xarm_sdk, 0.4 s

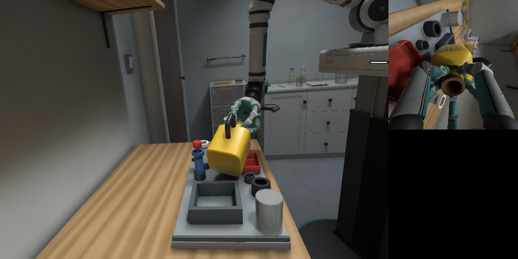R 527 -13 173, 61 70 -39, 76 -36 54, 37, tips 0 -26 145, 24 -8 145, 16 21 146, -16 22 146, -25 -8 145. Camera 803 677 415, -17 -94 -30, -97 21 -9
arm.set_servo_cartesian([526.9, -13.1, 172.8, 125.8, -48.5, 110.6])
arm.set_gripper_position(197)
arm.move_thumb(0.0, -25.7, 145.5)
arm.move_index(23.8, -7.8, 145.1)
arm.move_middle(15.8, 20.9, 145.5)
arm.move_ring(-16.0, 21.9, 146.1)
arm.move_little(-25.3, -7.7, 145.3)

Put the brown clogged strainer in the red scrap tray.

arm.set_servo_cartesian([528.3, -10.9, 175.3, 125.9, -49.1, 111.2])
arm.set_gripper_position(120)
arm.move_thumb(0.0, 0.8, 129.9)
arm.move_index(-7.7, 3.0, 123.3)
arm.move_middle(-6.1, -6.9, 121.7)
arm.move_ring(6.9, -9.1, 120.2)
arm.move_little(8.6, 1.9, 122.4)
